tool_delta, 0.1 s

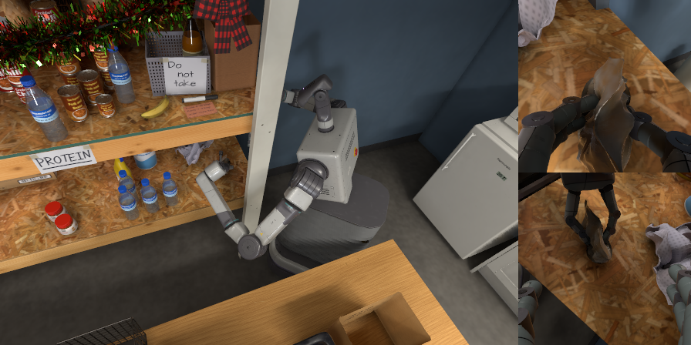R -8 1094 1161, -42 83 -37, -88 -26 41, 126, tips 0 -75 146, 12 74 147, -12 74 147. L -72 1212 1062, 9 67 74, 99 -1 -11, 26, tips 0 23 146, 12 -14 148, -12 -27 147. Camera 1937, 7 76 64, 100 -10 0

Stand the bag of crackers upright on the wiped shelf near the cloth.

R500500500t500500500i500500500m500500500 L487500512500500500485t500498499i500504498m500500500
